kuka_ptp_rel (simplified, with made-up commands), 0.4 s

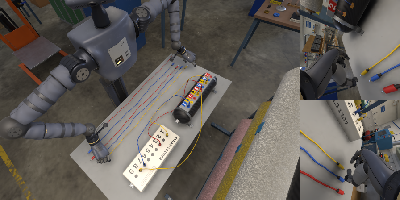R joints -2 87 -68 124 -23 -60 93, 277 -449 39, 2 -42 -91, 100 0 2, 10, tips 17 29 106, 18 65 108, 6 43 74, -10 40 66, -21 39 59. L joints 67 95 -130 119 -20 -46 90, 296 511 55, 2 42 -91, -100 0 -2, 45, tips 15 -6 120, 15 -88 121, 6 -44 74, -10 -41 66, -21 -39 59. Torso joints 818. Base. Camera 661 -359 978, -38 37 -85, 78 63 -8

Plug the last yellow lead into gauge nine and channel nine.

R: PTP_REL {A1 -0.29, A2 -2.21, A3 -0.22, A4 -2.36, A5 -0.85, A6 0.17, A7 -0.08}
R: GRIP(10.2)
L: PTP_REL {A1 -1.85, A2 -3.00, A3 -0.95, A4 -2.58, A5 -2.53, A6 -0.93, A7 4.50}
L: GRIP(44.9)
